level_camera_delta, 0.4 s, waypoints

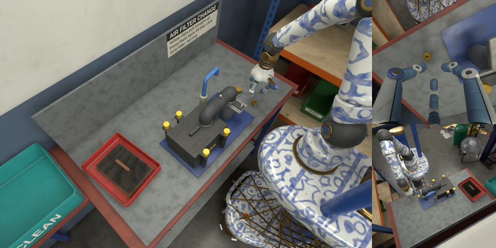R 319 785 677, 0 100 0, -99 0 16, 36, tips 0 -26 146, 22 13 147, -23 13 147. Base. Camera 1725, 1 85 53, 100 -1 0

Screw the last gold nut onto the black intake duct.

R522556504500539500499t500500500i501500500m500500500 B500500500
